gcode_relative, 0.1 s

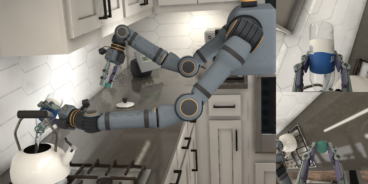R 663 -76 254, 31 31 -90, -41 -81 -42, 34. L 786 291 234, 92 -39 2, -12 -35 -93, 61. Camera 90 1671 678, 23 -94 -25, -97 -22 -8

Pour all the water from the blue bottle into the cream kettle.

T1 G91 G1 X0.0 Y0.0 Z0.0 A0.0 B0.0 C0.0 S19.9
T2 G91 G1 X0.1 Y1.7 Z2.6 A-1.4 B-0.1 C0.0 S50.5
